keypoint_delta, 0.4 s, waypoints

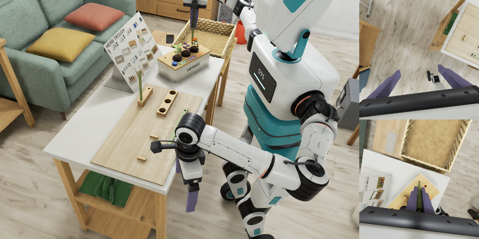R 114 850 1652, 0 100 0, 99 0 -16, 12. L 46 786 505, 0 100 0, -22 0 98, 128. Base. Camera 1874, 3 70 71, 100 -4 0

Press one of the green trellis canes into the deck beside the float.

R500512500510500497488500501 L500500500 B500500500
